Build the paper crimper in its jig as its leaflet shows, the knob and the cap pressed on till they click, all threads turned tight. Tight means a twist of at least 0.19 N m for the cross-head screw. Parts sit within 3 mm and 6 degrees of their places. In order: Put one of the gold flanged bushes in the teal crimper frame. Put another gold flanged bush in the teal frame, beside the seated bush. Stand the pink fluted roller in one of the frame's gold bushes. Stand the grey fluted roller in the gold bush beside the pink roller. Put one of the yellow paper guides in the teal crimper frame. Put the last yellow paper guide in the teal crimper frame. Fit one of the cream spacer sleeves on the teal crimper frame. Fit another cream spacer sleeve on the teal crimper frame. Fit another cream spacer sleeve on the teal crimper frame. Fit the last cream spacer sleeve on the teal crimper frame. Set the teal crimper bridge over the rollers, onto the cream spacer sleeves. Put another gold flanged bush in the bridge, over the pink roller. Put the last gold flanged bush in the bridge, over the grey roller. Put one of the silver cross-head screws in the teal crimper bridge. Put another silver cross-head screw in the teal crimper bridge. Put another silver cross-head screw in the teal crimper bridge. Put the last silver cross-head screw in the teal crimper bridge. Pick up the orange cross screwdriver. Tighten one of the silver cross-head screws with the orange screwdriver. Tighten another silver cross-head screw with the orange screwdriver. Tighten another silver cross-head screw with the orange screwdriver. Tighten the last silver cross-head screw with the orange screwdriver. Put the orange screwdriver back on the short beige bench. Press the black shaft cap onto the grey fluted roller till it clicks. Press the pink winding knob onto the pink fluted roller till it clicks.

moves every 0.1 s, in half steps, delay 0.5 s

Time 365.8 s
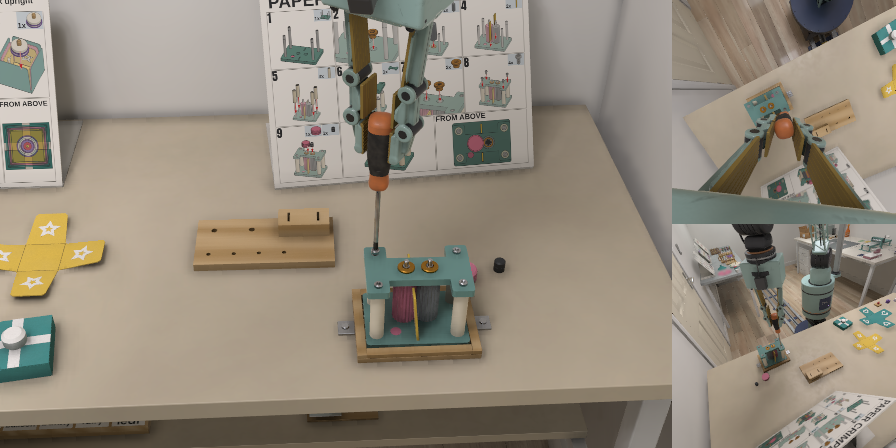C539 R508646472500600500410500543031e430514397

R497500501500416500500
R497498501500416500500
R497498501500416500500
R497500501500414500500
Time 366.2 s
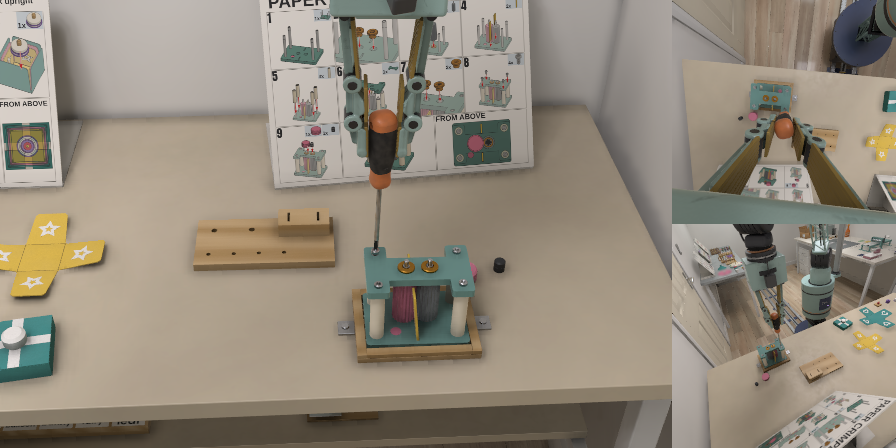C539 R508646473500600500401500485031e430514397

R497500501500414500500
R497500501500416500500
R497500501500416500500
R498500499500414500500
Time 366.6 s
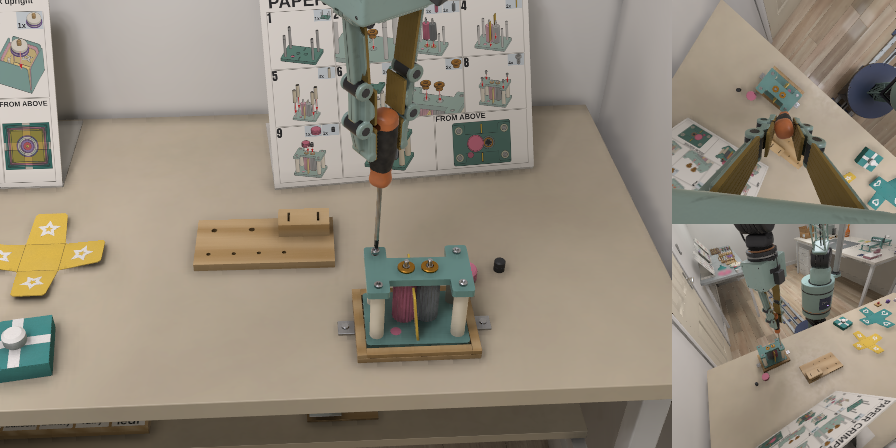C539 R507646473500600500428500431031e430514397

R498500499500414500500
R498500499500416500500
R498500499500416500500
R499498497500414500500
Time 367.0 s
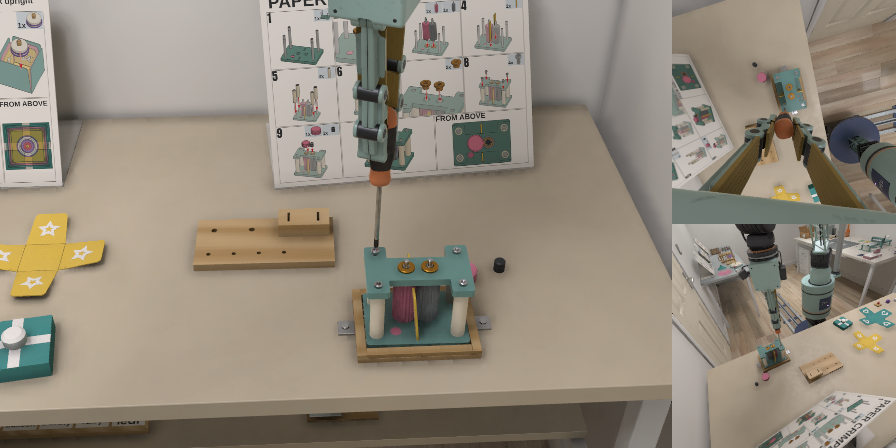C539 R507646473500600500481500402031e429514397

R499498497500414500500
R499500497500416500500
R499500497500416500500
R499500497500414500500
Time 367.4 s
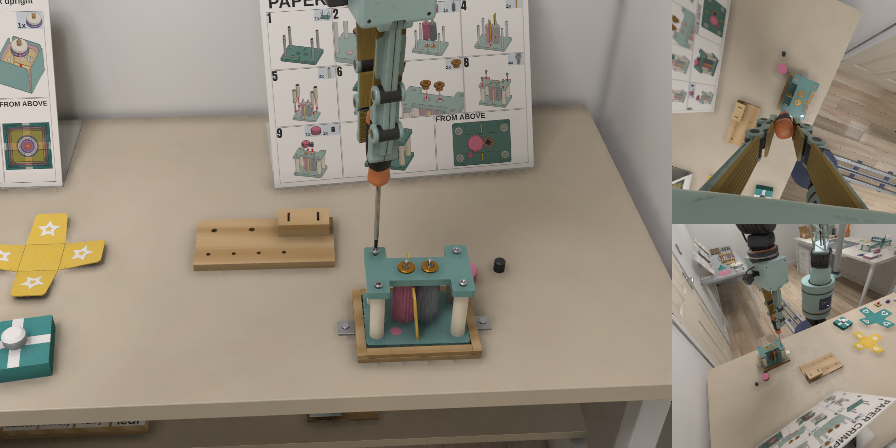C539 R506646473500600500541500409031e429514397

R499500497500414500500
R499500497500416500500
R502500497500416500500
R502498497500416500500
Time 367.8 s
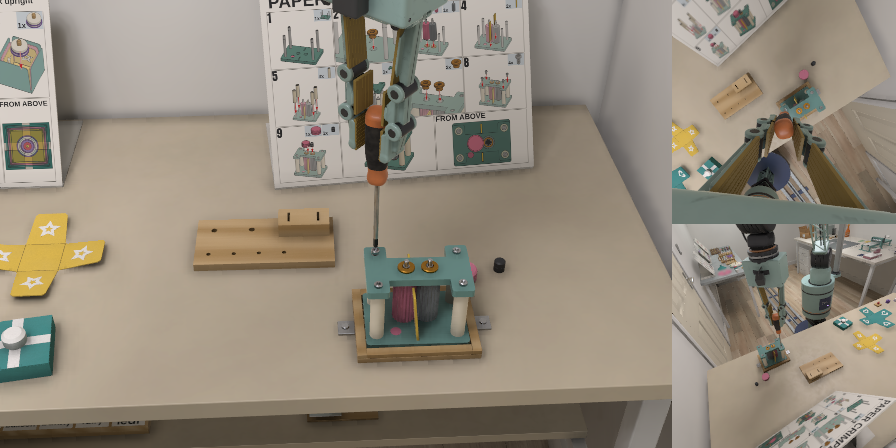C539 R506646472500600500586500449031e429514397

R501500498500414500500
R501500498500414500500
R503500499501414498500
R503504499500426500500
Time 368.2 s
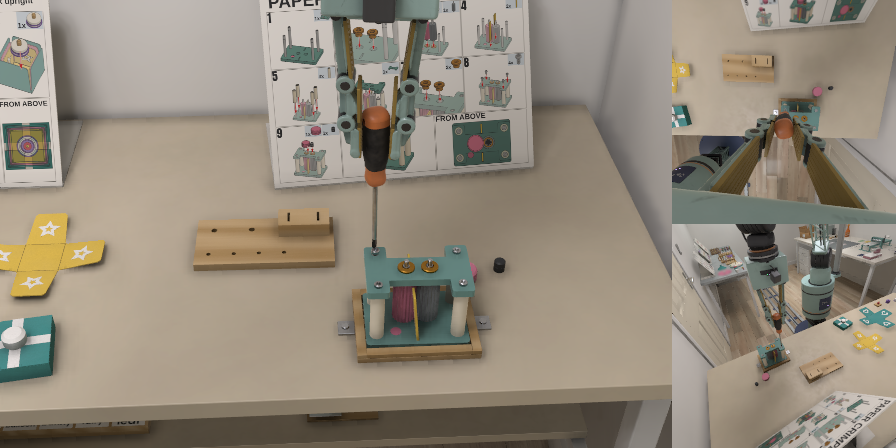C539 R506646472500600500600500508031e429513396

R501510498500444500500
R502512501500482500500
R497508501500534500500
R497506501500572500500
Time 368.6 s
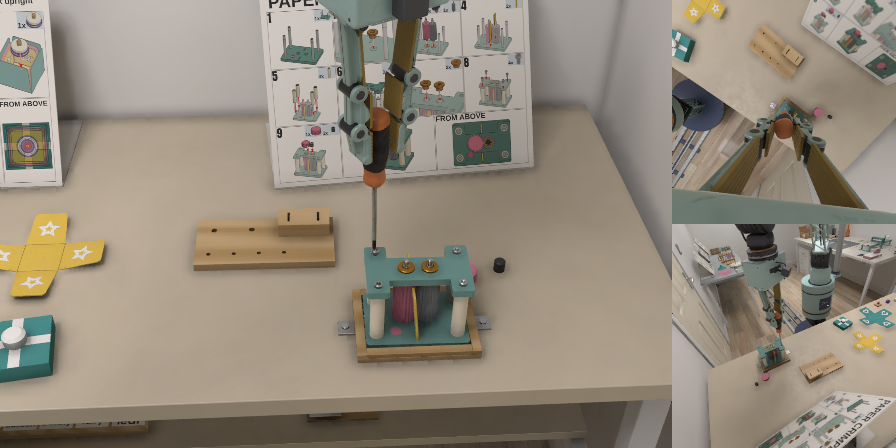C539 R507646471500600500576500565031e429513396

R497506501500584500500
R499506502500586500500
R498506503500586500500
R498506503500586500500
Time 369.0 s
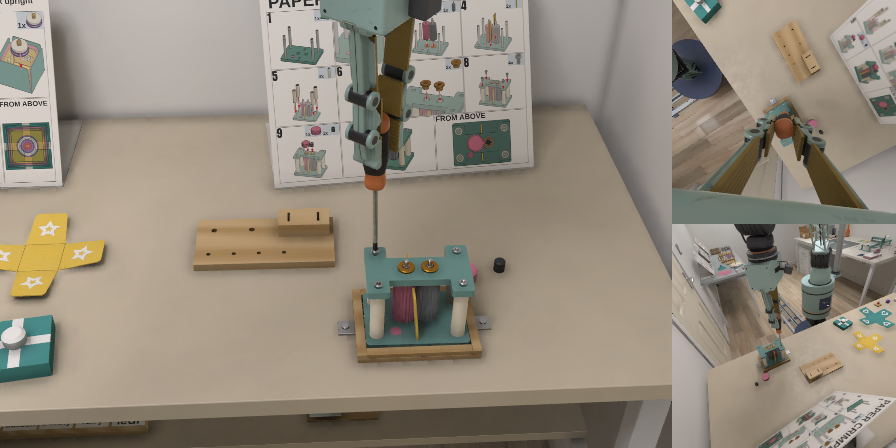C539 R507647471500600500567500575031e429514397

R499506502500586500500
R499506502502586501500
R499506502502586501500
R499506502502586501500
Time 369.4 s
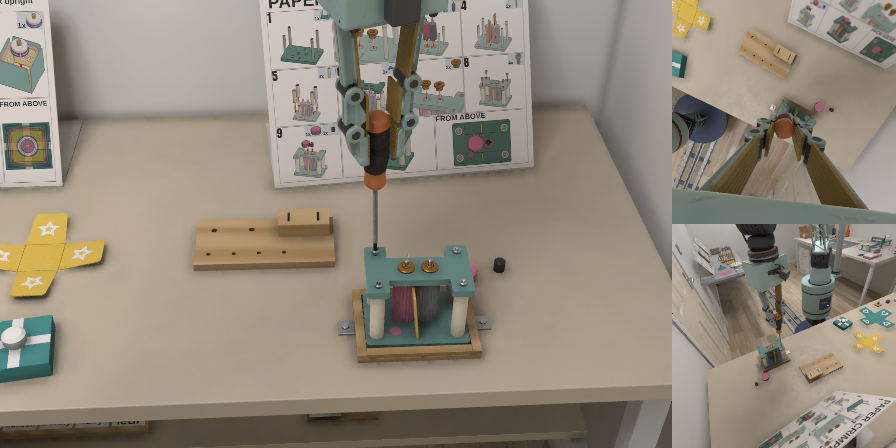C539 R506647472500600500597500524031e429514397

R500506504500586500500
R500506504502588501500
R501506503502586501500
R502506501502586501500
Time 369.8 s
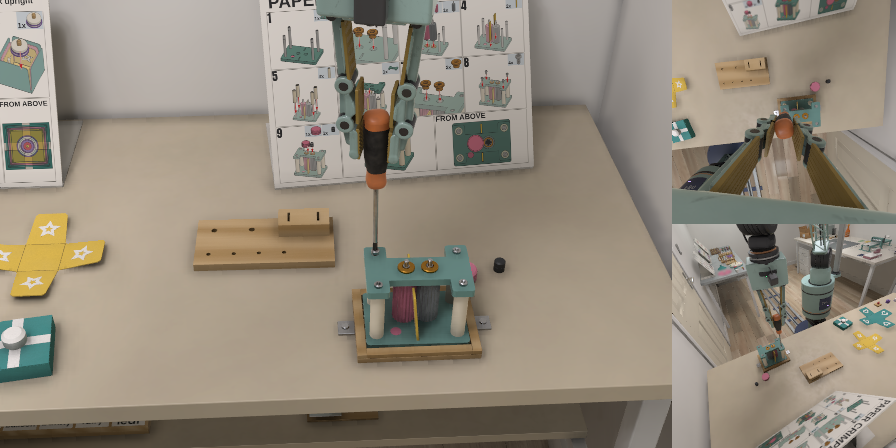C539 R506647472501600500594499465031e429514397

R503506502502586501500
R502506504502586501500
R503508502502586501500
R503508502502588501500
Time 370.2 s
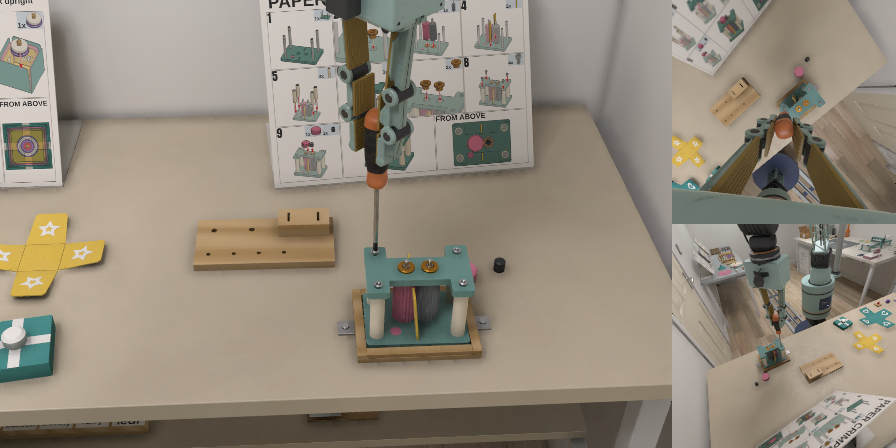C539 R506647473501600499557499418031e429514398

R502508501503588499500
R502508501503588499500
R502508501503590499500
R504508500502590501500
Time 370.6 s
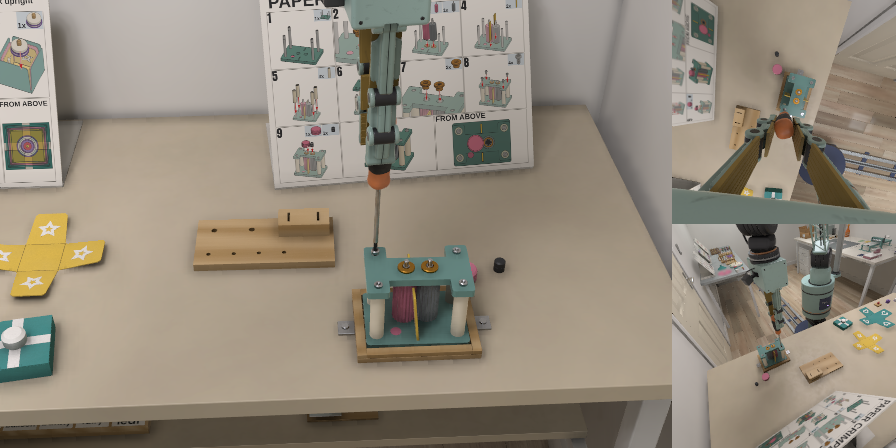C539 R507647473500600499500499400031e430515398

R503508499503590499500
R503508499501590498500
R503508499501590498500
R503508499500590500500
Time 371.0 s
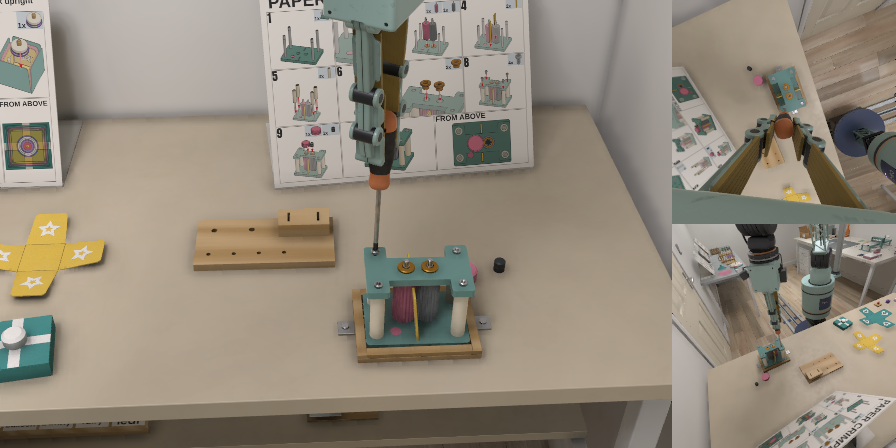C539 R507647473500600499442499419031e430515398

R502508497501590498500
R501508498501590498500
R501508498501590498500
R501508498500588500500
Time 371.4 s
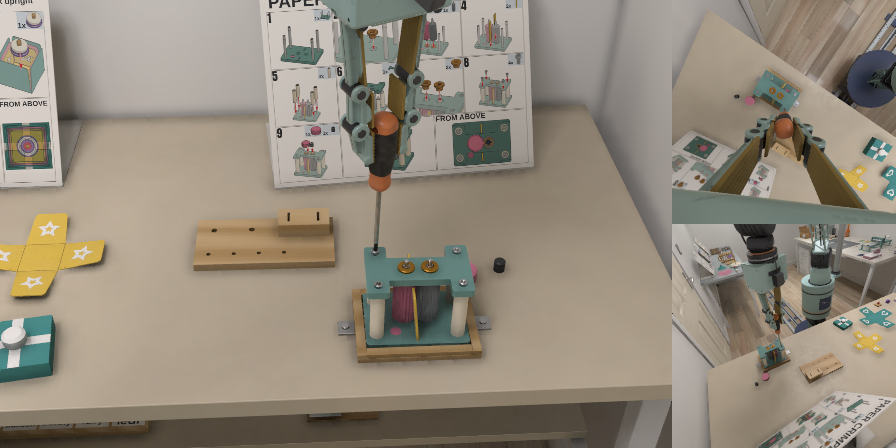C539 R508647473500600499405499468031e430515398

R499508497501560498500
R500508500501528498500
R500508500
hold
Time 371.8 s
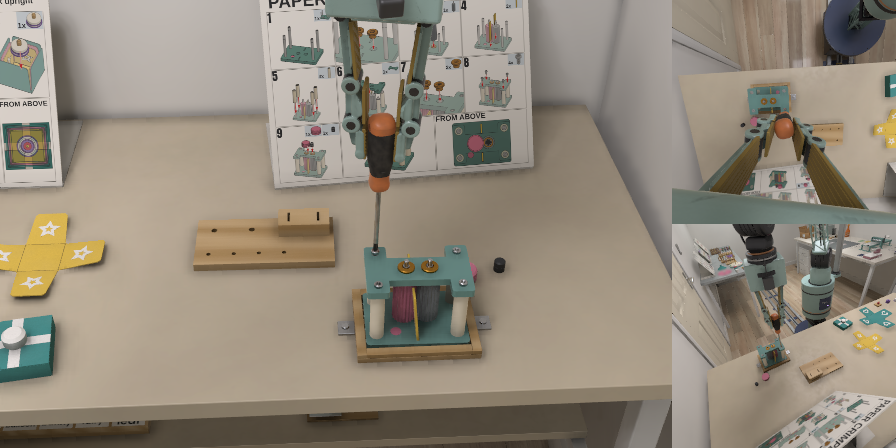C539 R508647472500600500405500530031e430515398

hold
R500502500500500500500
R500496500500498500500
R499494502500472500500
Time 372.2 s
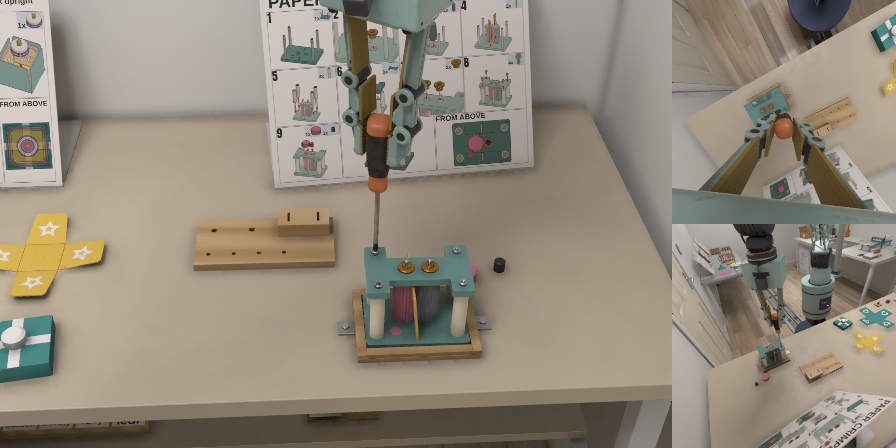C539 R508647472500600500416500555031e430514397

R499494502500440500500
R501496503500420500500
R501498503500416500500
R498500503500416500500
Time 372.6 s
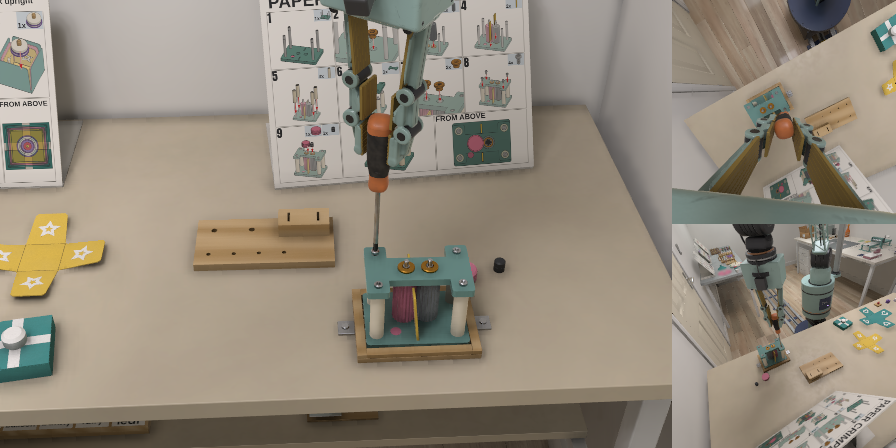C539 R508647472500600500416500554031e430515397

R498500503500416500500
R499500502500414500500
R497498501500414500500
R497500501500414500500
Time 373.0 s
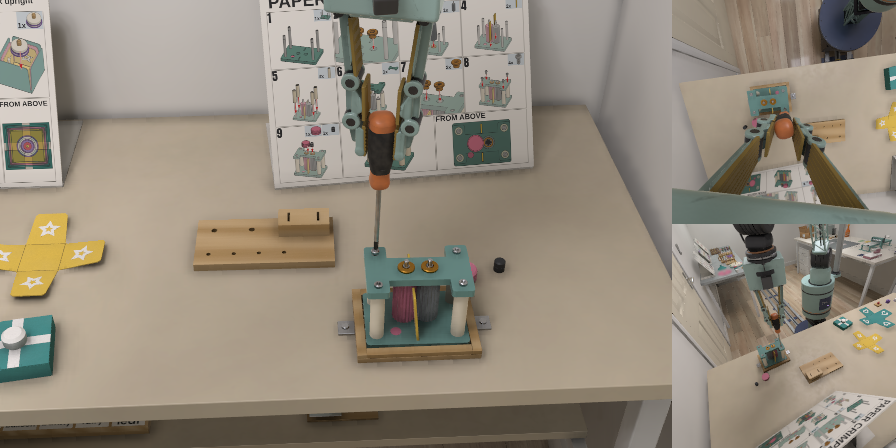C539 R508646473500600500400500506031e430514397

R497500501500416500500
R497500501500416500500
R497500501500414500500
R497498501500414500500
